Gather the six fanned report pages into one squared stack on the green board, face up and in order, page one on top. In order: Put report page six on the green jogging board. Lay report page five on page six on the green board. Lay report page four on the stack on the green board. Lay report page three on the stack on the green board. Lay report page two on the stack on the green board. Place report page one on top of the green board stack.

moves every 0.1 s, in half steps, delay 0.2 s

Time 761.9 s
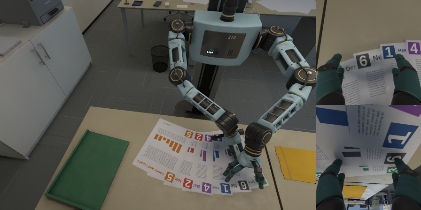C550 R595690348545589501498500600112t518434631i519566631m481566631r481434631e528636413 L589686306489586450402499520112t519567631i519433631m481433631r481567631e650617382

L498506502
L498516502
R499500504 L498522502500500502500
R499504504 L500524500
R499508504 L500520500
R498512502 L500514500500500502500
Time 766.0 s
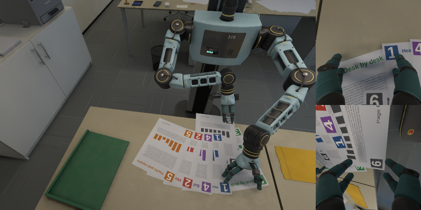C550 R592681388514590459525537589064t519461631i519542631m481541631r481459631e509643419 L589690305489586450402499520112t519567631i519433631m481432630r481567630e648619383

R454508555469498535500t500505500i500490500m500495500r500505500e515454472
R459506549472498532500t500503500i500495500m500495500r500505500e521454471
R465506540477500527500t500502499i500497499m500496499r500504499e523456473
R477504525t500508498i500490497m500487497r500513497e520466479
Rt500503499i500495499m500496499r500504499e512480487
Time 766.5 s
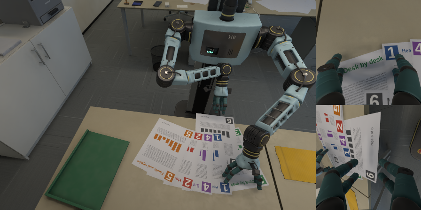C550 R583682399494580440513560579042t519472631i519529631m481529631r481471631e511635415 L589690305489586450402499520112t519567631i519433631m481433630r481567630e648619383

Rt500499501i500500501m500501501r500499501
R498500502500500502500
Ri500503501m500503501r500497501
Lr500498501
Lm500506502
hold
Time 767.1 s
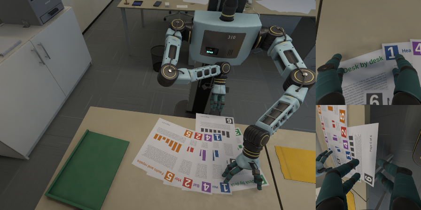C550 R581683400491579439512561578040t519472631i519528631m481528631r481472631e513633413 L589690305489586450402499520112t519567631i519433631m481433630r481567630e648620383

R502502498
hold
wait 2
R501526494500504500500e507490494 Lm500506503
R500552488500506500500e516482490
R499570486500506500500e522476487
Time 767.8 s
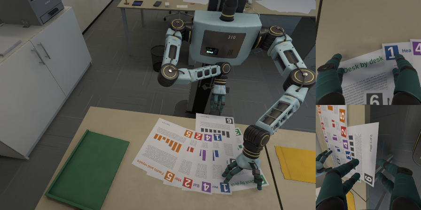C550 R582683399491579439512561578040t519472631i519528631m481528631r481472631e513633413 L589690305489586450402499520112t519567631i519433631m481433630r481567630e648620383

R498570488t500505500i500495500m500495500r500505500e522480489
R495550485500502500500e511482492 Lr500498501
R493526477t500505500i500495500m500495500r500505500
R494506473
R495494475t500504499i500494499m500494499r500506499 Lm500506502
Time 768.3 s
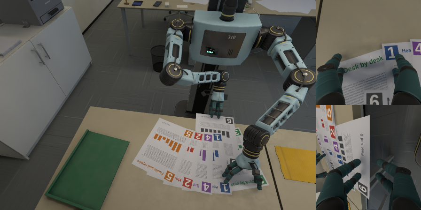C550 R581695396489579439514562577031t519477631i519524631m481524631r481476631e517629411 L589690305489586450402499520112t519567631i519433631m481433631r481567631e648619383

R496486478t500503499i500497499m500497499r500503499
R496482482t500504499i500495499m500495499r500505499
R497478486t500499500i500501500m500501500r500499500
R498476490t500503501i500497501m500497501r500503501
R499474494t500503501i500497501m500497501r500503501 Lr500497501
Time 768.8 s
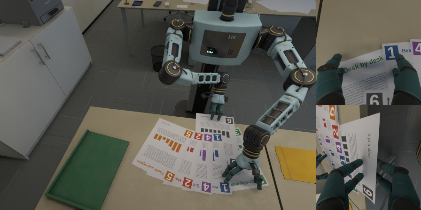C550 R580692392489579439514562577022t519481630i519519630m481519630r481481630e515627410 L589690305489586450402499520112t519567631i519433631m481433631r481567631e648619383

R500476498t500504500m500496500r500504500
R500480500t500505500i500495500m500495500r500505500
R500484500t500505500i500495500m500495500r500505500
R500488500t500505500i500495500m500495500r500505500
R500490500t500505500i500495500m500495500r500505500
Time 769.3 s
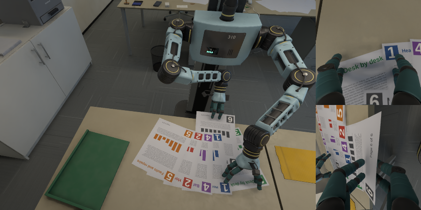C550 R580688391489579439514562577010t519487631i519513631m481513631r481487631e514625410 L589690305489586450402499520112t519567631i519433631m481433630r481567630e648619383

Rt500505500i500495500m500495500r500505500 Lm500507502
R500494500t500505500i500495500m500495500r500505500
Rt500505500i500495500m500495500r500505500
R500496500t500505500i500494500m500495500r500505500 Lm500507503
Rt500506499i500493499m500494499r500506499
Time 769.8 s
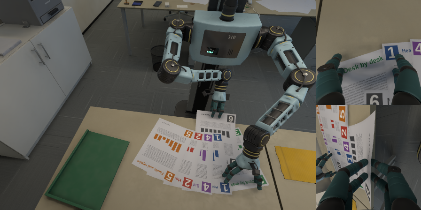C550 R580687391489579439514562577000t519493632i519509632m481508631r481492632e514624410 L589690305489586450402499520112t519567631i519433631m481433630r481567630e648619383

R500496500t500507499i500492499m500493499r500507499
R500496502t500506497i500493497m500494497r500506497
R501492504t500508496i500490495m500491496r500509496
R503480514502500500500t500509496i500489495r500510496e503476493
R503462526504500499500e508458490
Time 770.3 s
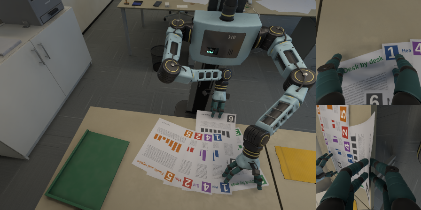C550 R580686391489579439514562577000t519493633i519508633m481507632r481493633e514624410 L589690305489586450402499520112t519567631i519433631m481433630r481567630e648619383

R507438542506500499500e514448489
R509418553508500500500e516430487
R510402557510500500500e518414488
R508390556512500500500e517388494
R505378544514500499500e505386503
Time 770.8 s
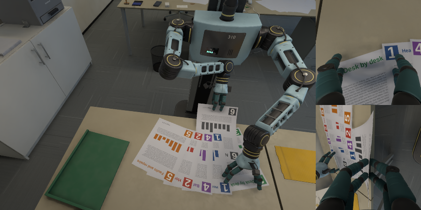C550 R582672400490581443515558580000t519494633i519508633m481507632r481493633e516613408 L589690305489586450402499520112t519567631i519433631m481433630r481567630e648619383

R505368532516502499500e494384511
R502360520516502499500e484394520
R502356512514500497500e477394529 Lr500496502
R500356498510500498500e475398536
R496356482504500499500e473410538 Lm500508503
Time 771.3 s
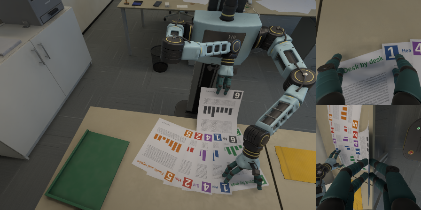C550 R583649405491586450516551585000t519494633i519508633m481507632r481493633e516591410 L589690305489586450402499520112t519567631i519433631m481433630r481567630e648619383

R495360466498500500500e475408546 Lr500496501
R488364453494500501500e474422544
R474376442492500502500e464442542
R455396432490500502500
R429428425490502502500 L500496500
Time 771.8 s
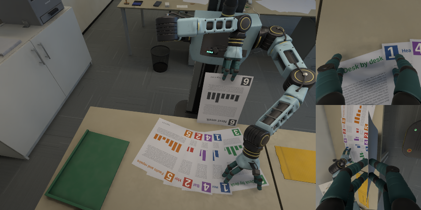C550 R581622399491586450515551585000t519494633i519508633m481507632r481493633e510575418 L589690305489586450402499520112t519567631i519433631m481433630r481567630e648619383

R406460420490504502500 L500482500
R391482419490504502500 L500460500
R383494420490504502500 L498442502r500501500
R382500423490504502500 L499436504m500497499
R382500423490504502500 L501446504m500494498r500503499
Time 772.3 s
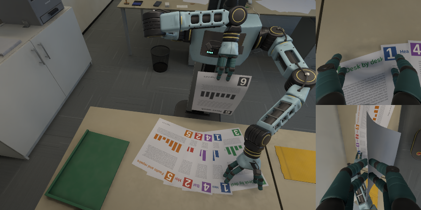C550 R564613383490583446516555582000t519494633i519508633m481507632r481493633e495577424 L589685305488586450402498520112t519567631i519433631m481440633r481564631e650617382

R381502421491504504500 L500464502
R379502419491504504500 Lm500496498
R379504419491504504500 L500492502
R378504423491504504500
R375504428493504504500
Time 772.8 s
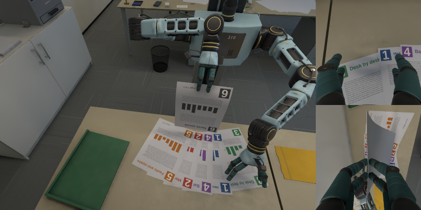C550 R540613367487580441517560578000t519494633i519508633m481507632r481493633e480584432 L589679305488586450402498520112t519567631i519433631m481434631r481567631e652614382

R372504435492506502500t500508497
R369506441492504502500
R367508448490504502500
R364508455491504504500
R361510462491504504500
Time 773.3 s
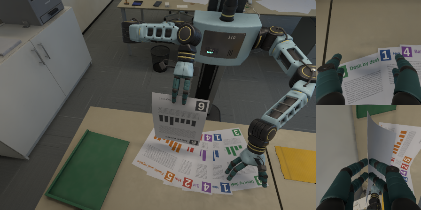C550 R515613354485577438519564575000t519494633i519508633m481507632r481493633e472591440 L589678305488586450402498520112t519567631i519433631m481433630r481567631e652614382

R360512466491504504500
R359512470492504502500
R360512474492504502500
R360512476492504502500
R361512478493504504500
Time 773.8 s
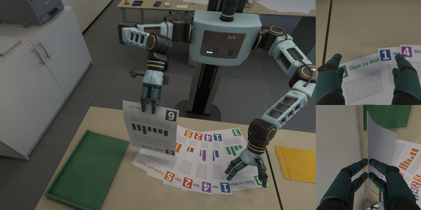C550 R488616346483574435519568571000t519494633i519509633m481507632r481493633e466597449 L589678305488586450402498520112t519567631i519433631m481433630r481567631e652614382

R359514478493504504500e490512522
R358512476493504504500
R360512476493504504500
R360510476491504504500
R363512478490504502500
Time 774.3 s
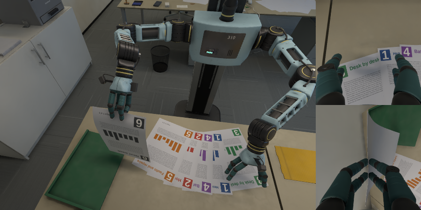C550 R460618342480571432520571568000t519494633i519509633m481507632r481493633e464600453 L589678305488586450402498520112t519567631i519433631m481433630r481567631e652614382

R379510480
R403508486494504501500
R439504490
R469502496496502503500
hold
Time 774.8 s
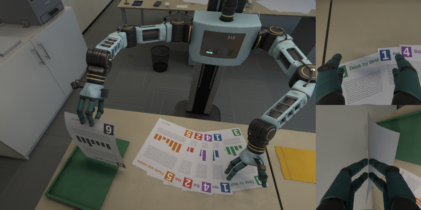C550 R437620338479568430521573565000t519495633i519509633m481507632r481493633e465601450 L589678305488586450402498520112t519567631i519433631m481433630r481567631e652614382

hold
hold
hold
R504498501
hold
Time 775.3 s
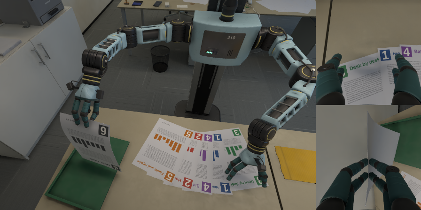C550 R435620338478567429520574564000t519495633i519509633m481507632r481493633e465601449 L589678305488586450402498520112t519567631i519433631m481433630r481567631e652614382

R507496503 L504500501
R507494503
hold
hold
hold
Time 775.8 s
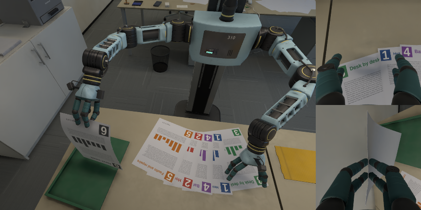C550 R436620338478567429520574564000t519495633i519509633m481507632r481493633e465601450 L589679305488586450402498520112t519567631i519433631m481433630r481567631e652614382

R504498501
hold
hold
hold
R506508521502500500500
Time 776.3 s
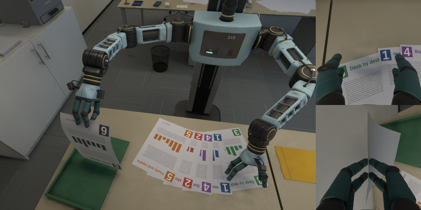C550 R436620337478567429520574564000t519495633i519509633m481507632r481493633e465601449 L589679305488586450402498520112t519567631i519433631m481433630r481567631e652614382

R509520541504500499500
R515536570506500499500
R520548594508498498500
R526558607509498496500
R529566610509500496500
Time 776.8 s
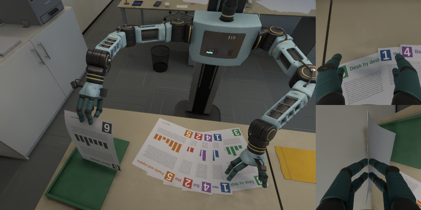C550 R437625346478569431521573565000t519495633i519509633m481507632r481493633e462603458 L589679305488586450402498520112t519567631i519433631m481433630r481567631e652614382

R530576606509500496500
R530586596
R524600577
R520614555 L502498502
R511624532500498500500
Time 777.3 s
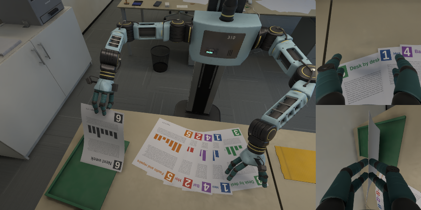C550 R442640365479572434522569569000t519495633i519509633m481507632r481493633e460607478 L589679305488586450402498520112t519567631i519433631m481433630r481567631e652614382

R503630516496498501500
R496630499494500501500
R489628486492500502500
R483620475492500502500
R479610466492500502500e499520437
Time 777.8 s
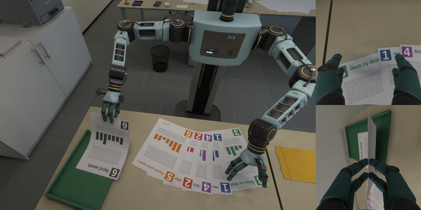C550 R442665368479570432521571567000t519494633i519509633m481507632r481493633e460610480 L589678305488586450402498520112t519567631i519433631m481433630r481567631e652614382

R476590464493500504500
R479566466
R485540477496500503500
hold
hold
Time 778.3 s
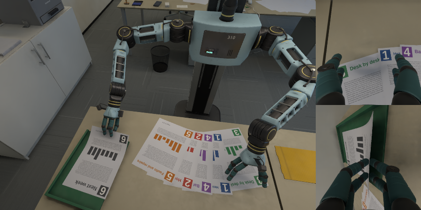C550 R438683361478567429520574564000t519495633i519509633m481507632r481493633e460614470 L589679305488586450402498520112t519567631i519433631m481433630r481567631e652614382

hold
hold
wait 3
R500496500
hold
hold
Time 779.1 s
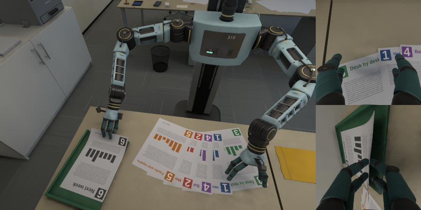C550 R437684360478567429520574564000t519495633i519509633m481507632r481493633e460614468 L589678305488586450402498520112t519567631i519433631m481433630r481567631e652614382

hold
hold
R495502497
R488506492
R479512486500498500500
R472516481
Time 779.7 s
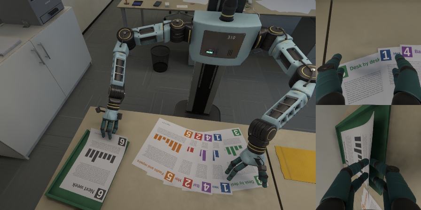C550 R436684360478567429520574564000t519495633i519509633m481507632r481493633e460614467 L589678305488586450402498520112t519567631i519433631m481433630r481567631e652614382

R472516481500498500500
R476512483
R483504489
R493496495i500489496
R498490500t500503497i500493497m500495497r500505497
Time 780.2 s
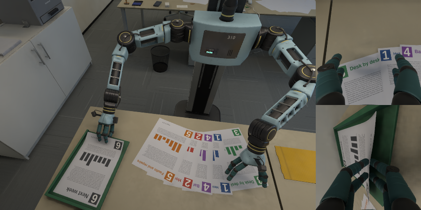C550 R431687356479567429520574564000t519495633i519509633m481507632r481493633e461616462 L589679305488586450402498520112t519567631i519433631m481433630r481567631e652614382

R500486502t500495498i500501498m500503498r500497498
R503488505t500490499i500507498m500508499r500491499
R506492511t500490499i500508498m500509499r500490499
R512496526t500493500
R515496544t500498500i500503500m500503500r500497500
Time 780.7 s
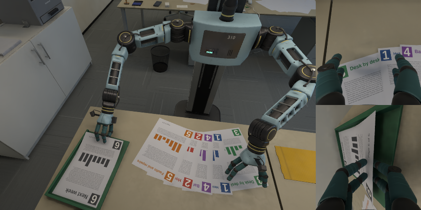C550 R431686356479567429519574564011t519486631i519513631m481513631r481487631e461615463 L589678305488586450402498520112t519567631i519433631m481433630r481567631e652614382

R519496561
R522492567
R517482554506500499500
R508472529512500498500
R482468483517500494500
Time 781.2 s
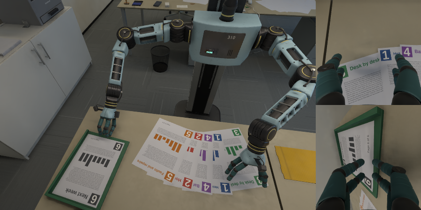C550 R433685366479567429520574565016t519484631i519516631m481516631r481484631e460614473 L589678305488586450402498520112t519567631i519433631m481433630r481567631e652614382

R458474445521500494500
R454486418521500494500
R464498414519500494500
R480504435
hold
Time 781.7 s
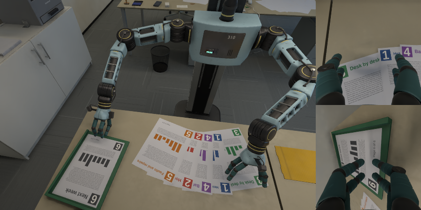C550 R427682358481577439522564574016t519484631i519516631m481516631r481484631e462614460 L589679305488586450402498520112t519567631i519433631m481433630r481567631e652614382

R499500486502502500500
hold
hold
hold
R498518500500498500500
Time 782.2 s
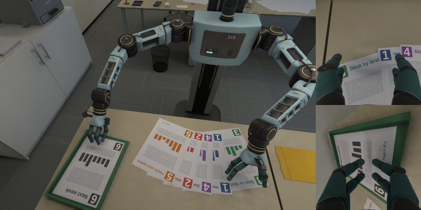C550 R426682353482579441524562575016t519484631i519516631m481516631r481484631e464616454 L589678305488586450402498520112t519567631i519433631m481433630r481567631e652614382

R496534501500496500500
R496538501
R496528503
R498514502500502500500e505504487
R496504503500506500500e503500487
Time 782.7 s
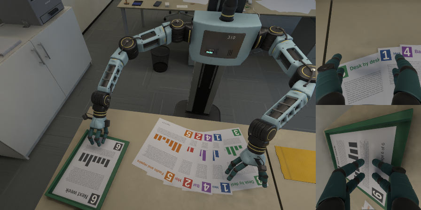C550 R425687353483579441522561576016t519484631i519516631m481516631r481484631e465618451 L589678305488586450402498520112t519567631i519433631m481433630r481567631e652614382

R492502502500508502500e506494489
R490502500500508502500i500503501m500502501e506498489
R491500496m500503501
R494500489500504500500i500504501
R496498489m500504501
